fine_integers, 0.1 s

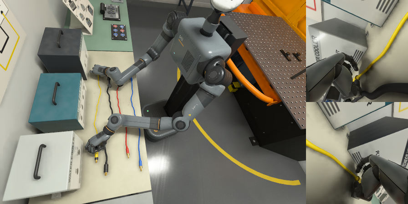R 570 -302 828, -3 -58 -81, 84 -46 29, 13, tips 17 26 108, 26 67 109, 6 44 75, -13 40 66. L 709 254 833, 25 54 -81, -96 0 -30, 13, tips 15 -26 107, 26 -67 109, 6 -44 75, -13 -40 67. Base. Camera 619 465 1719, -34 -39 -86, -90 39 18
56951,-30248,82844,22690,12230,-4340,1269,1740,2598,10774,2575,6668,10922,560,4366,7500,-1308,3986,6632,70860,25359,83307,-18679,17038,2481,1304,1479,-2579,10735,2575,-6665,10925,560,-4400,7500,-1311,-4040,6695,0,0,0

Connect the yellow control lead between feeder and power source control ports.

57047,-30212,82215,22691,12262,-4363,1327,1749,2517,10784,2608,6595,10898,560,4428,7462,-1316,3985,6643,70866,25652,82092,-18718,17049,2451,1374,1738,-2494,10765,2607,-6591,10901,560,-4422,7462,-1313,-4048,6652,3,0,-3
